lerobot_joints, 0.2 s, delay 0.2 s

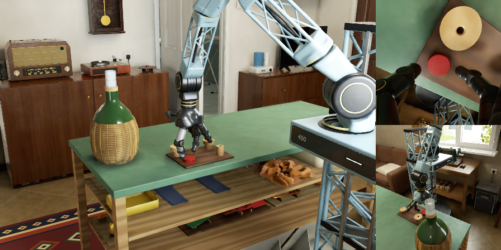R joints 31 42 -33 118 43 33 52, 366 -467 53, 0 0 -100, -84 -54 0, 61, tips 0 -43 175, 30 123 159, 0 41 178, -30 123 158. Torso joints 509. Base. Camera 992 850 612, -41 -86 -30, -90 43 -1
{"j1.pos": 31.0, "j2.pos": 42.3, "j3.pos": -32.8, "j4.pos": 117.7, "j5.pos": 43.2, "j6.pos": 33.1, "j7.pos": 52.4, "grip.pos": 40, "thumb_x.pos": 0.0, "thumb_y.pos": -43.5, "thumb_z.pos": 175.3, "index_x.pos": 30.3, "index_y.pos": 122.9, "index_z.pos": 158.6, "middle_x.pos": 0.0, "middle_y.pos": 41.1, "middle_z.pos": 177.9, "ring_x.pos": -30.3, "ring_y.pos": 123.1, "ring_z.pos": 158.5, "t1.pos": 509.2, "forward.pos": 0.0, "left.pos": 0.0, "turn_left.pos": 0.0}

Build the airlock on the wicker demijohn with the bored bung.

{"j1.pos": 32.5, "j2.pos": 44.0, "j3.pos": -30.8, "j4.pos": 117.7, "j5.pos": 45.0, "j6.pos": 31.1, "j7.pos": 50.8, "grip.pos": 41, "thumb_x.pos": 0.0, "thumb_y.pos": -43.9, "thumb_z.pos": 175.4, "index_x.pos": 30.3, "index_y.pos": 125.7, "index_z.pos": 156.7, "middle_x.pos": 0.0, "middle_y.pos": 41.3, "middle_z.pos": 177.9, "ring_x.pos": -30.3, "ring_y.pos": 125.8, "ring_z.pos": 155.8, "t1.pos": 509.2, "forward.pos": 0.1, "left.pos": 0.0, "turn_left.pos": 0.0}
